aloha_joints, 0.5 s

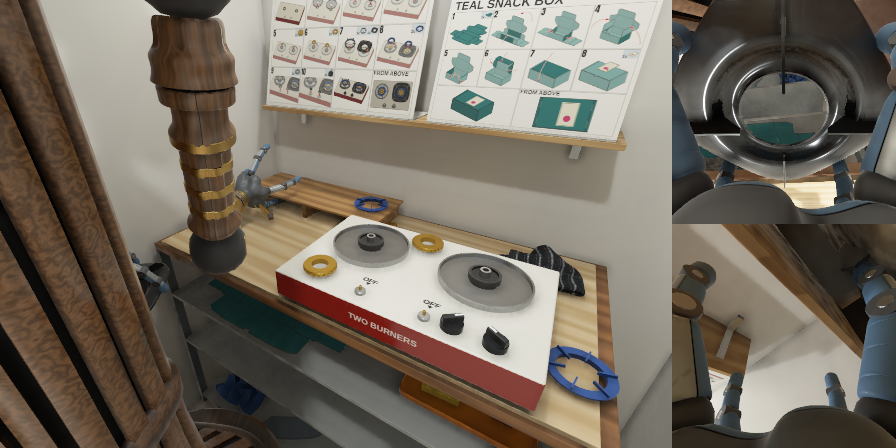R joints -53 8 28 73 -113 -45 21, 787 -82 932, 95 -29 10, 29 96 0, 195, tips 0 -110 179, 110 0 179, 0 110 178, -110 0 179. L joints -5 -49 -6 138 0 -81 -71, 220 166 805, 14 -10 -98, -17 98 -13, 195, tips 0 126 167, 127 0 167, 0 -127 167, -127 0 167. Torso joints 475. Base. Camera -374 -473 1362, 88 11 -47, 12 -99 -1
[-0.085, -0.852, -0.110, 2.414, -0.004, -1.408, -1.239, 1.00, 0.000, 0.126, 0.167, 0.127, 0.000, 0.167, 0.000, -0.127, 0.167, -0.127, 0.000, 0.167, -0.918, 0.143, 0.497, 1.273, -1.971, -0.777, 0.361, 1.00, 0.000, -0.110, 0.179, 0.110, 0.000, 0.179, 0.000, 0.110, 0.178, -0.110, 0.000, 0.179, 0.475, 0.000, 0.000, 0.000]

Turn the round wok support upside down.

[-0.085, -0.852, -0.110, 2.416, -0.004, -1.410, -1.239, 1.00, -0.006, 0.085, 0.178, 0.060, -0.001, 0.180, 0.001, -0.063, 0.180, -0.064, -0.001, 0.179, -0.917, 0.107, 0.497, 1.315, -1.947, -0.768, 0.351, 1.00, 0.000, -0.110, 0.180, 0.109, 0.000, 0.179, 0.000, 0.110, 0.178, -0.109, 0.000, 0.178, 0.475, 0.000, 0.000, 0.000]
